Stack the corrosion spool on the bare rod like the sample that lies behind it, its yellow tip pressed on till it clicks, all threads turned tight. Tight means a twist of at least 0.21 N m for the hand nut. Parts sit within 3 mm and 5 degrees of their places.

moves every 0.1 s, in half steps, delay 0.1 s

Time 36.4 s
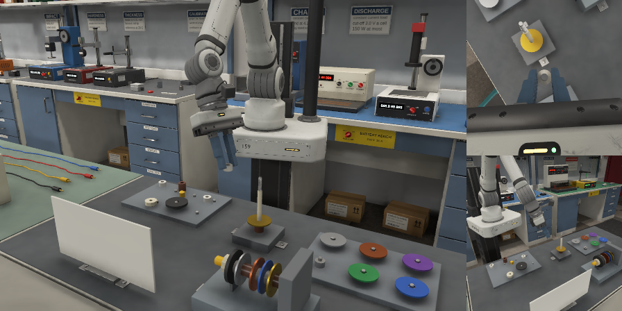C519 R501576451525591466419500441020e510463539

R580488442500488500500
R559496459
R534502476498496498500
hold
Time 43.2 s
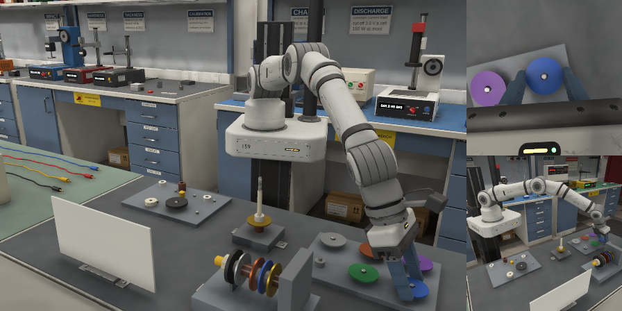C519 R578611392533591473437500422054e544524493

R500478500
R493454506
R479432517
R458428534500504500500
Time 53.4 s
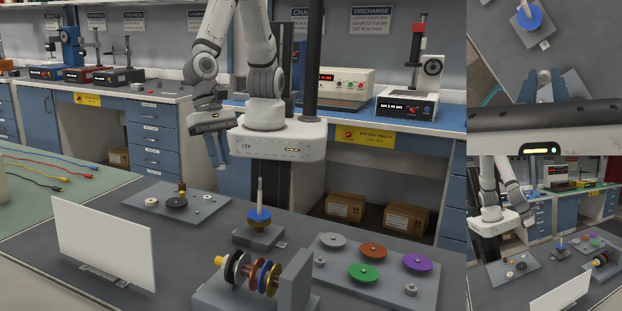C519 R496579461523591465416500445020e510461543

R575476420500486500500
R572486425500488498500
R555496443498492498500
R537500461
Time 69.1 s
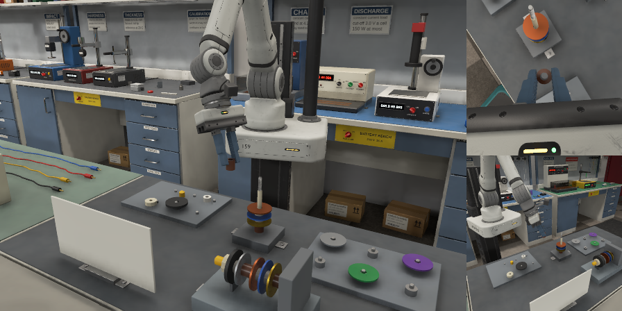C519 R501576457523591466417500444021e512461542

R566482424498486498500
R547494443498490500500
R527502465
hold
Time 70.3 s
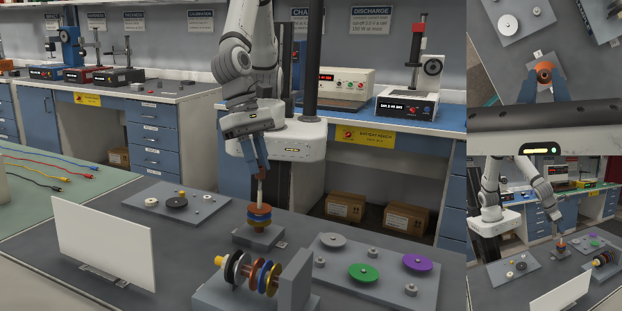C519 R514577442527591467423500437021e515467532

R500562500
R500566500
R500558500
R498540502
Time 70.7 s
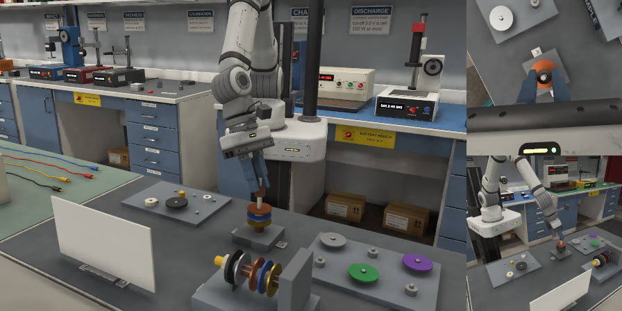C519 R514589442527591467423500437021e513472526

R500524502
R500512500
R500504500
hold
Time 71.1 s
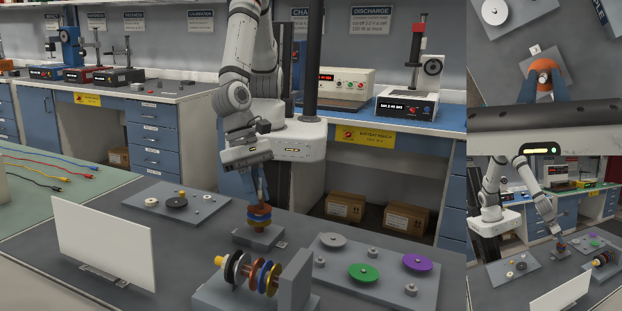C519 R514593442527591467423500437021e513473524

hold
R500500500500500500540
R500498500500500500540
R500498500500500500540
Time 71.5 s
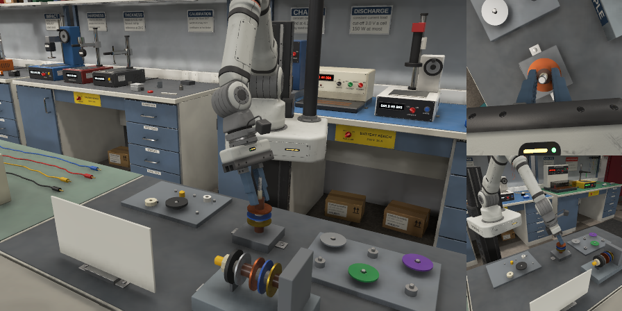C519 R514594442527591467423500437030e513473524

R500494500500500500539
R500482500
R500464500
R500430500
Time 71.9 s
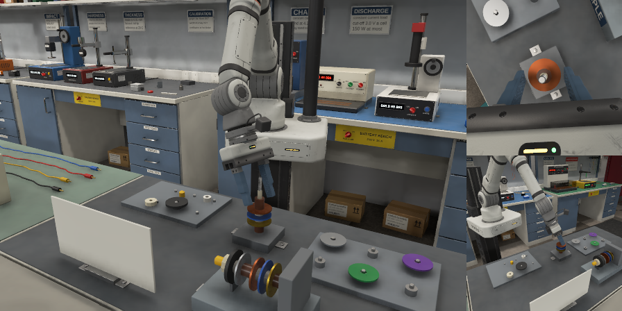C519 R514590442527591467423500437066e513472526

R506412499
R535438490500496500500
R566490482500492500500
R589538475502488500500
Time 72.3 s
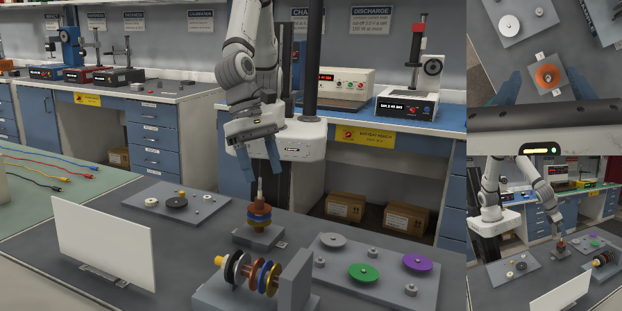C519 R520579441527591468424500435069e517467531

R593558474500488500500
R595566473500488500500
R593568474500488500500
R589570475500490500500
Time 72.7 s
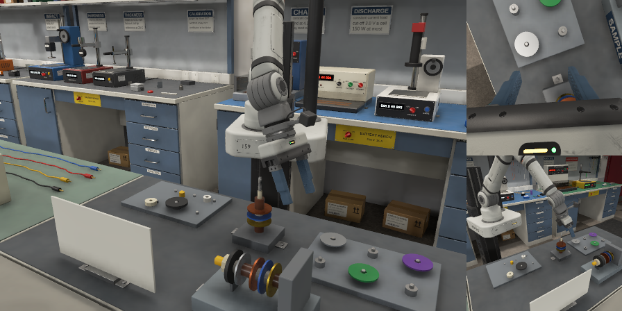C519 R539592435530591471430500428069e525475521

R581570478500492498500
R560556485
R539540490
R517518494
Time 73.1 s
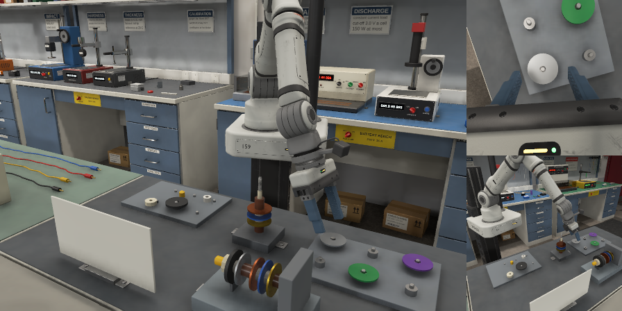C519 R552603432531591472433501426069e531483513

R506506499
hold
hold
hold
R502514500
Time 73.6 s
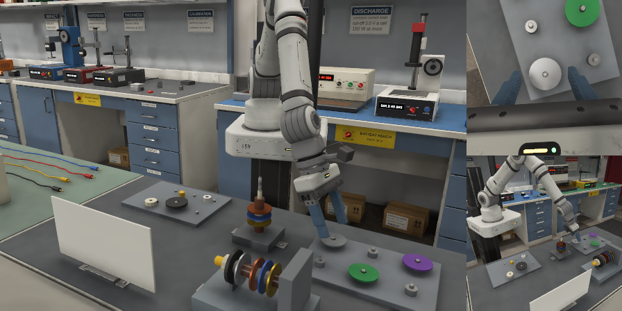C519 R553604431532591472433501426069e531484512

R502528500
R502536500
R500530500
R500518500
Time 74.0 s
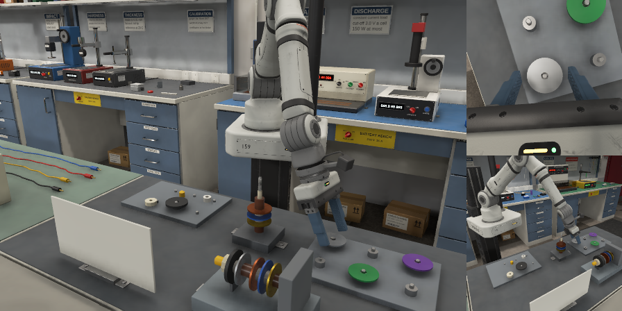C519 R553610431532591472433501426069e532487509

R500506500
hold
hold
R500500500500498500478
hold
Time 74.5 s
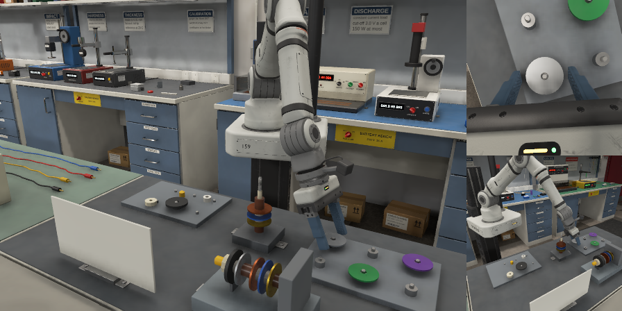C519 R553611431532591472433501426069e532488509

hold
hold
hold
hold
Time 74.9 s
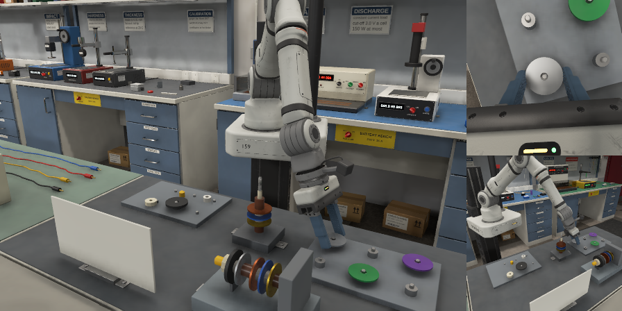C519 R553611431532591472433501425053e532488509

R500492500
R500478500
R494454501498502500500
R485430505
R468418511500506500500
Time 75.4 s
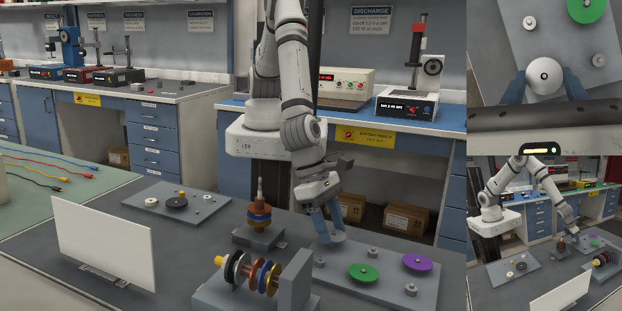C519 R553605431531590471433500426053e531483513

R448418515502508500500
R432424519502510500500
R425428520500512500500
R421432523500512500500
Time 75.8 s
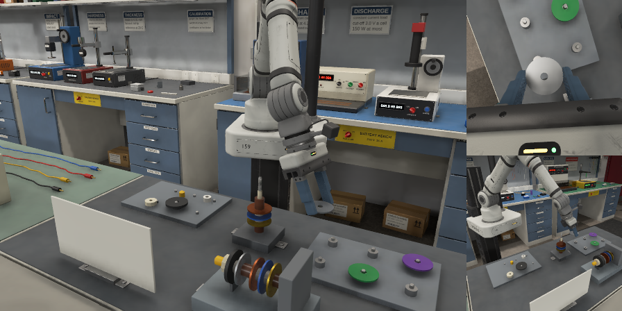C519 R542589434530591470429500430053e525473523

R419436524500510502500
R413448525500510502500
R409468526500508500500
R419486524
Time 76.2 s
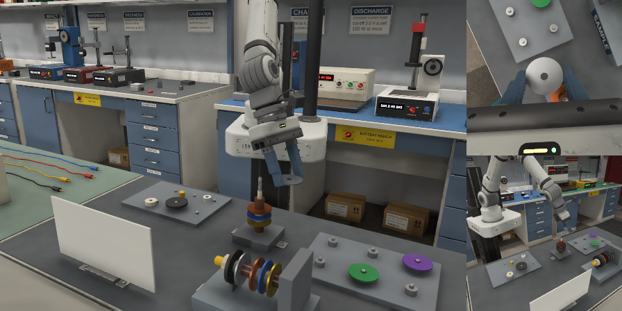C519 R525578440527591468424500435053e518467532

R442498517500502500500
R467504509
hold
R496500501
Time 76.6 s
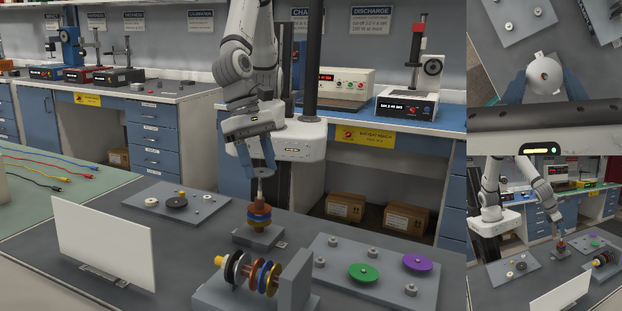C519 R514577442527591467423500437053e515466533

hold
hold
R502508500
R502518500
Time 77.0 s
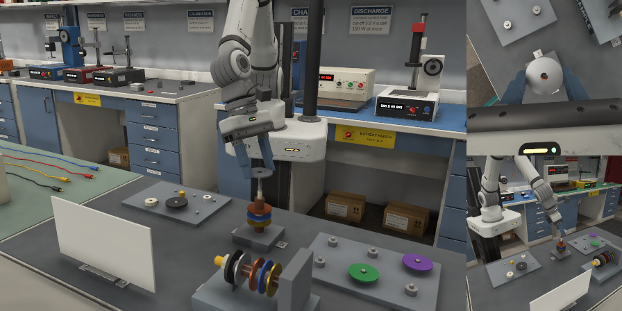C519 R514577442527591467423500437053e515466533

R502530502
R500536502
R500546500
R500552500
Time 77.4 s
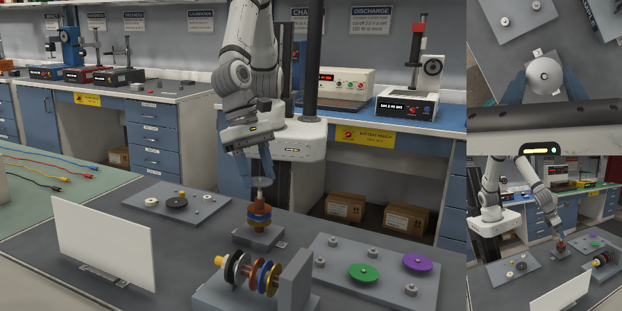C519 R514585443527591467423500437053e514469529

R500544500
R500528502
R500512502
hold
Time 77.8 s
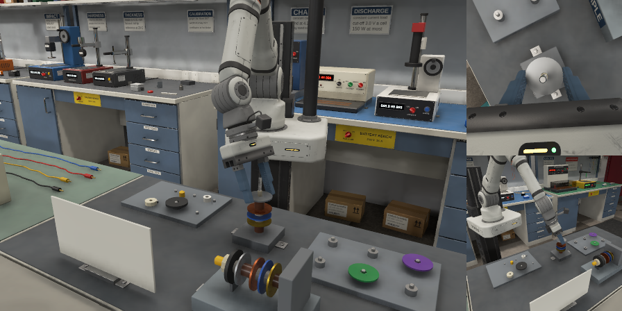C519 R514591442527591467423500437053e513472525

hold
R500500500500500500510
hold
hold
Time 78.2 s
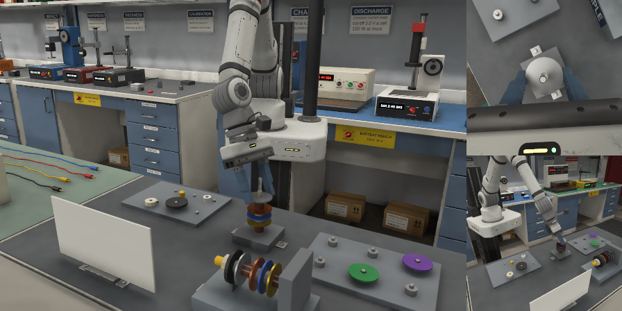C519 R514592442527590467423500437062e513472525

hold
R498498502
R492490510
R482482522
R466470542
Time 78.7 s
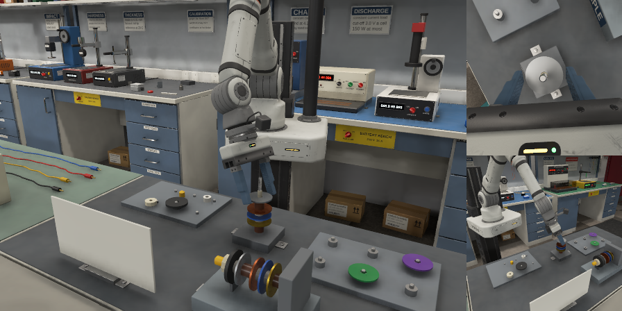C519 R513591444527591467423500437063e513471527

R451466560500498500500
R444488573502492500500
R444520580502486500500
R446544579502484500500
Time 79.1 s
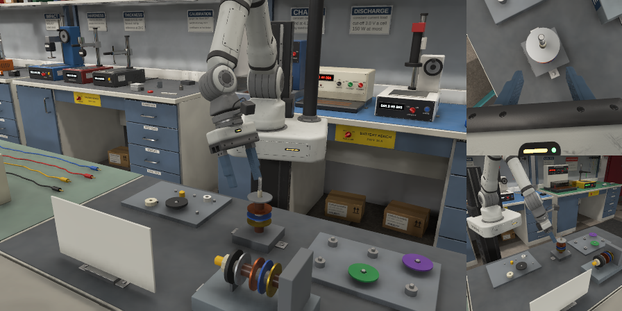C519 R503587456528591468425500434063e508466535

R447552579500482500500
R447552579500482500500
R447550579500484500500
R445544577500486500500
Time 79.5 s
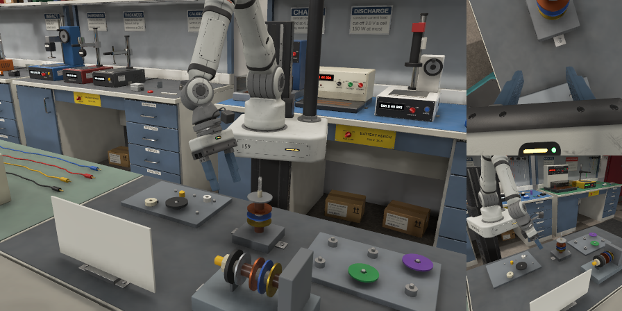C519 R492597472532590472433500425063e498468536

R449538575500488502500
R462526559502490502500
R475516538
R488508519
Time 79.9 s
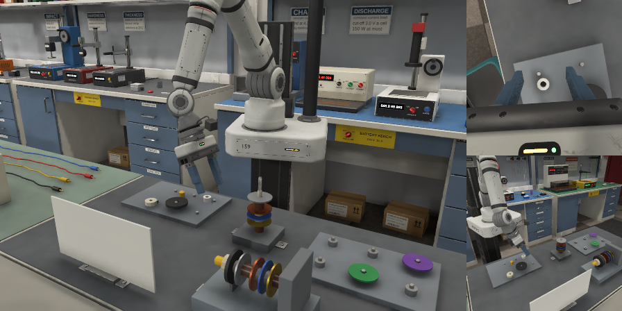C519 R483604485534591474440500420063e491470538

R495504507500500500500
hold
hold
hold
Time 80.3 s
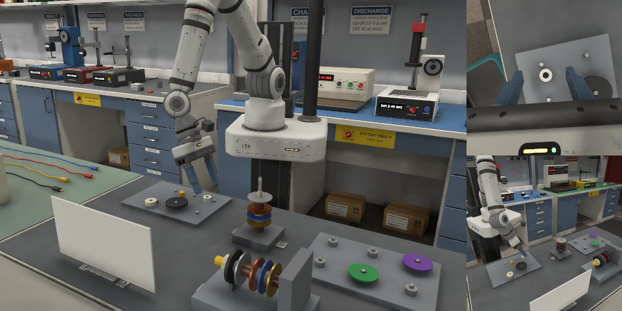C519 R482605487534591475440500420063e490470538

R500514498500500500471
R499530496
R500538498
R500532498
R502518500
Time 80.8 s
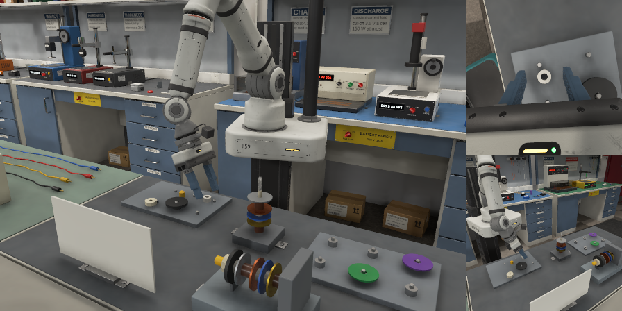C519 R482610486534591475440500420046e487475535

hold
R500500500
hold
hold
R500500500500500500481
